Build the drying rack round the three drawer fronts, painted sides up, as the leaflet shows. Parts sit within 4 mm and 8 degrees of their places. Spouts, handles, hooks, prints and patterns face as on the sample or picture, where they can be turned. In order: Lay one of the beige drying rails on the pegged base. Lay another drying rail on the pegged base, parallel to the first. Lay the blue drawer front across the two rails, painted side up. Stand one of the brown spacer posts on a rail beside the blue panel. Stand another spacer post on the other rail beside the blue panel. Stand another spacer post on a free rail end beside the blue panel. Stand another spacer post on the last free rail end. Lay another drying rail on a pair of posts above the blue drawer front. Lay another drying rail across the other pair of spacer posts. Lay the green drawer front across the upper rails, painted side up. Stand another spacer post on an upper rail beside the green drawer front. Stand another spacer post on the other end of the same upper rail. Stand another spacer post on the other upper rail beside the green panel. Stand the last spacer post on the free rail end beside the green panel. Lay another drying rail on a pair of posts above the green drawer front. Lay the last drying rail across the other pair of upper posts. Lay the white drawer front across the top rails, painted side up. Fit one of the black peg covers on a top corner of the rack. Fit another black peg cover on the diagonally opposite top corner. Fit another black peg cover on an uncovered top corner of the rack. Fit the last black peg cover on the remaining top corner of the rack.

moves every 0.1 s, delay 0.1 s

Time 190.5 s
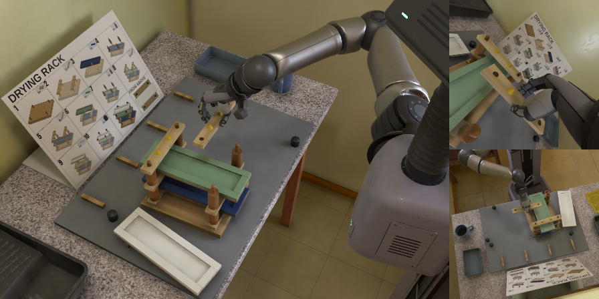C549 R495709450499600499410500544022t513522604i520556605m506556605r492535547e584661476

R515494435499498500500e471494496
R513498444
R510502456499498500500
R507509472
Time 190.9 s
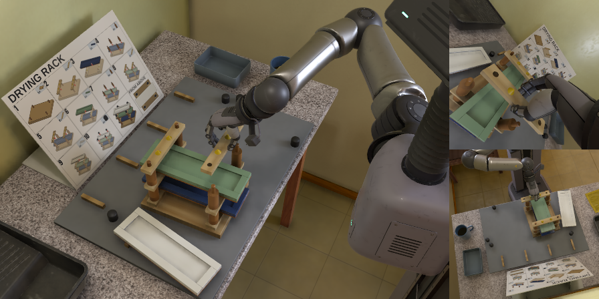C549 R499708430499600498409500542022t513522604i520556605m506556605r492535547e576659475

R504514485
R501512494
hold
hold
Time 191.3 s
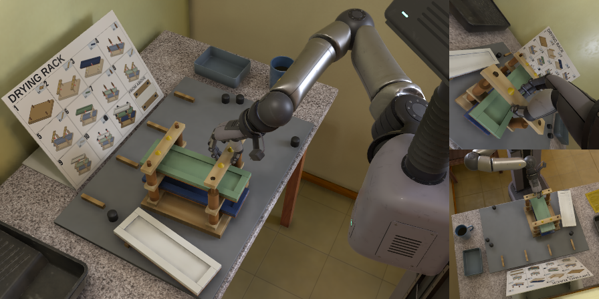C549 R501711425499600498409500541022t513522604i520556605m506556605r492535547e571659475

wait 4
R500500499
hold
hold
hold
R500501499502499500500
R501503499503499500500
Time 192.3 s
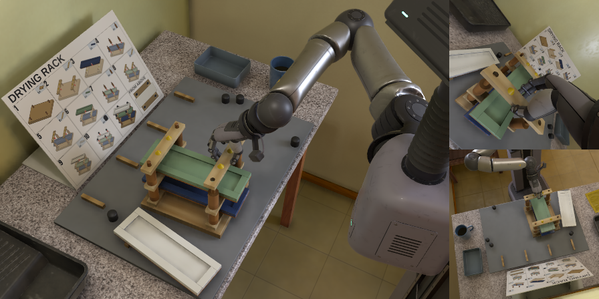C549 R500712425499600498409500541022t513522604i520556605m506556605r492535547e571659475

R501506499503499500500
R500508499
R500510499
R500512499
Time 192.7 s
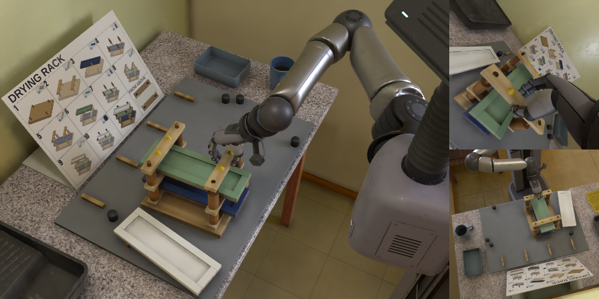C549 R501714425499600500408499540022t513522604i520556605m506556605r492535547e570660475

R500514499
R501515498
R500512499
R500508499
